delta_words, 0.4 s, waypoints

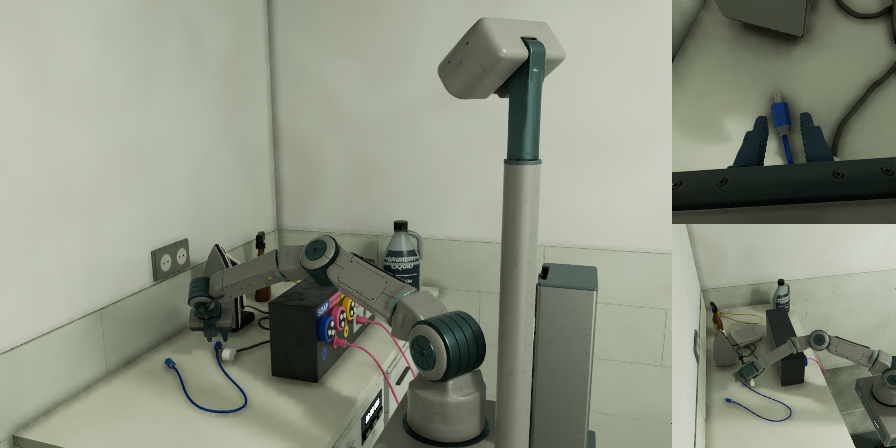R -349 651 1606, 0 78 63, 100 0 1, 33. Base. Camera 698, 0 20 98, 100 2 0

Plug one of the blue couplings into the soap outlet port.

R left 4 down 36 away 18 ccw 1 B500500500
